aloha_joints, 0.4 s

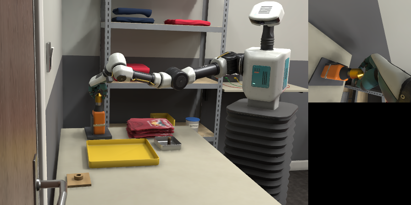R joints 73 32 31 -30 -84 26, 513 -674 201, -41 -19 -89, 41 -91 1, 18, tips 14 24 124, 15 69 125, 6 45 63, -10 43 56, -22 42 51. Torso joints 290. Base. Camera 1871 411 539, -85 -48 -20, -50 86 4
[1.283, 0.565, 0.539, -0.529, -1.472, 0.450, 0.18, 0.014, 0.024, 0.124, 0.015, 0.069, 0.125, 0.006, 0.045, 0.063, -0.010, 0.043, 0.056, -0.022, 0.042, 0.051, 0.290, 0.000, 0.000, 0.000]

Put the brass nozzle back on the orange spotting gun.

[1.289, 0.563, 0.530, -0.529, -1.459, 0.437, 0.04, 0.015, 0.030, 0.123, 0.015, 0.064, 0.124, 0.006, 0.044, 0.063, -0.010, 0.043, 0.056, -0.022, 0.042, 0.050, 0.290, 0.000, 0.000, 0.000]
